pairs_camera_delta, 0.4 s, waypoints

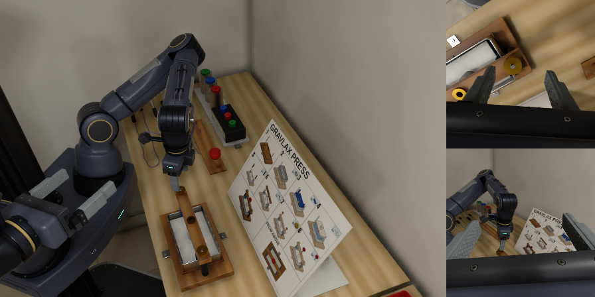R -240 60 694, 49 -55 68, 85 14 -50, 110. L -123 81 1148, -1 68 73, 25 -70 66, 66. Base. Camera 993, -5 -74 -67

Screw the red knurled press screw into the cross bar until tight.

R: position x=+0 y=+0 z=+0 | L: position x=+4 y=-7 z=+4 rotation rx=+3.0 ry=-22.9 rz=-22.2 | base forward=+0 left=+0 turn_left=+0.0
